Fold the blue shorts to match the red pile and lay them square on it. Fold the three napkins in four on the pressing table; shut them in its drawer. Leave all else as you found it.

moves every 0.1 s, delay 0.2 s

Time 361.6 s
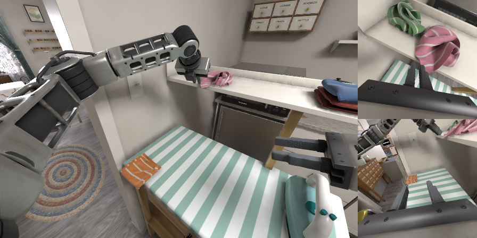C532 R552552307425530559562502578048e621547209 L518538390529567568592500461011e437518326 E526532

R502500498 L517500497500503500500 B500500511
R502500498500501500500 L516500497501503499500 B500500509
R502500498 L514500497 B500500508
R502500499 L511500498500502500500 B500500507
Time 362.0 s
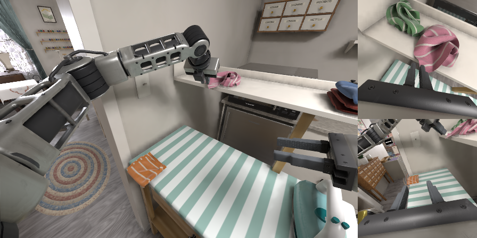C532 R553552307426530560563502578048e621547208 L526538389532567567590500456011e443518327 E526532

R502500499500501500500 L509500498 B500500505
R502500498 L508500498500501500500 B500500503
R502500498 L506500498500501500500
R503500498 L505500499
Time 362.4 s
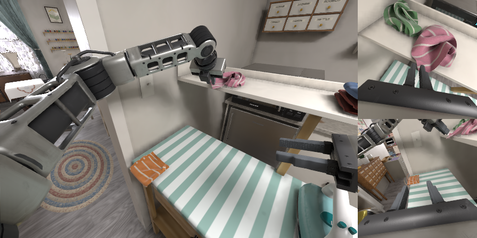C532 R554552306426530560564502577048e621546207 L531538388534567566589500454011e447518327 E526532

R502500499500501500500 L503500499500501500500
R501500499 L502500499
hold
hold
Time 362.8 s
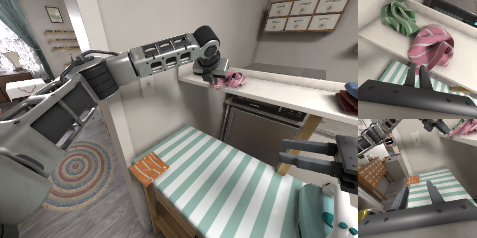C532 R555552305427530561564502576048e621546205 L534538387535567565588500452011e448518327 E526532

E499500
E486502
E460505
E435509
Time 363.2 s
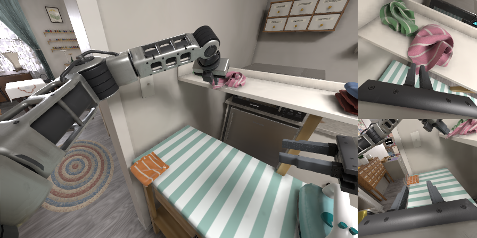C532 R554552305427530561564502577048e621546205 L533538387535567566588500453011e448518327 E526532

E425511
E438509
hold
hold
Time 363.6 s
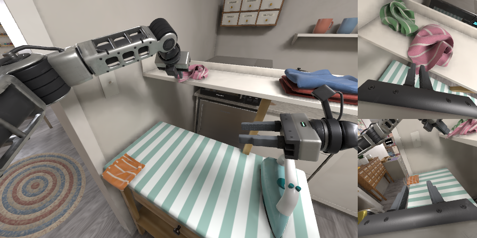C534 R532552318414530540543502590048e622545238 L491537392517567572597500477011e424518311 E511534

hold
hold
hold
hold
hold
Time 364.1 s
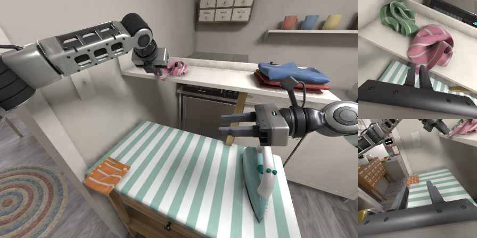C534 R524551321410530532534502594048e621545250 L476537391511567574599500486011e417517305 E506534

L500500498501499497500
L501500496501497495504
L500499494502496492500
L501499493503495489505
L500499492503494486500
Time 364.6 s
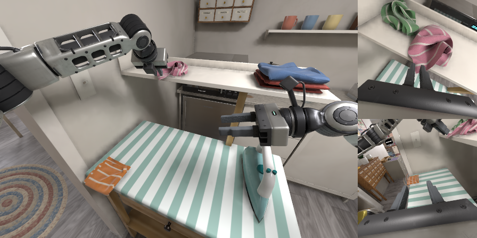C534 R524551321410530532534502594048e621545250 L477536389512565575599495488015e416518304 E506534

L500499492503493485503
L500500492503493485500
L501500492503493486503
L501499493503493486500
